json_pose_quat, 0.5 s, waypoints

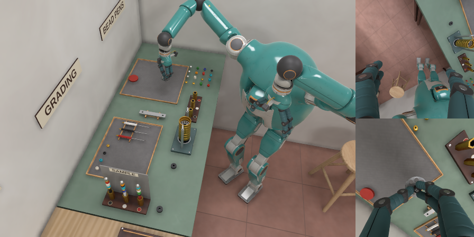R 341 -484 141, 0 -1 -100, 1 100 -1, 3, tips 0 -10 145, 12 10 146, -12 10 146. L 431 218 444, 0 0 -100, 0 -100 0, 126, tips 0 75 145, 12 -74 147, -12 -74 147. Base. Camera 1127 515 1222, -44 -49 -75, -76 65 2
{"right": {"position": [0.341, -0.484, 0.141], "rotation": [0.001, 0.007, 1.000, -0.003], "gripper": 0.003, "thumb": [0.000, -0.010, 0.145], "index": [0.012, 0.010, 0.146], "middle": [-0.012, 0.010, 0.146]}, "left": {"position": [0.431, 0.218, 0.444], "rotation": [0.001, 1.000, 0.000, 0.000], "gripper": 0.126, "thumb": [0.000, 0.075, 0.145], "index": [0.012, -0.074, 0.147], "middle": [-0.012, -0.074, 0.147]}, "base": [0.000, 0.000, 0.000]}

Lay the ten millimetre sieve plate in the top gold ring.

{"right": {"position": [0.417, -0.314, 0.190], "rotation": [0.001, 0.011, 1.000, -0.003], "gripper": 0.000, "thumb": [0.000, -0.004, 0.142], "index": [0.012, 0.006, 0.144], "middle": [-0.012, 0.006, 0.145]}}
